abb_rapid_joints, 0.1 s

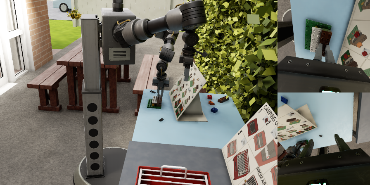R joints 122 46 -119 136 -71 12 12, 394 -300 318, 0 0 -100, -29 -96 0, 70. L joints 78 -5 -115 107 -70 -18 94, 336 6 73, -1 0 -100, 96 -29 -1, 12. Torso joints 788. Base. Camera -80 -1591 804, 15 90 -40, 99 -15 3
T_ROB_R: MoveAbsJ [121.7,46.4,-118.7,135.5,-71.4,11.7,12.2], vmax, fine, tool0;
T_ROB_R: g_MoveTo 69.9;
T_ROB_L: MoveAbsJ [77.7,-4.7,-115.3,106.7,-70.2,-18.1,94.2], vmax, fine, tool0;
T_ROB_L: g_MoveTo 11.6;
Set_torso [787.6];
Set_base [0.0,0.0,0.0];

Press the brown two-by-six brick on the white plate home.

T_ROB_R: MoveAbsJ [121.7,46.4,-118.7,135.4,-71.4,11.7,12.1], vmax, fine, tool0;
T_ROB_L: MoveAbsJ [76.7,-4.8,-115.9,105.4,-69.5,-18.8,93.1], vmax, fine, tool0;
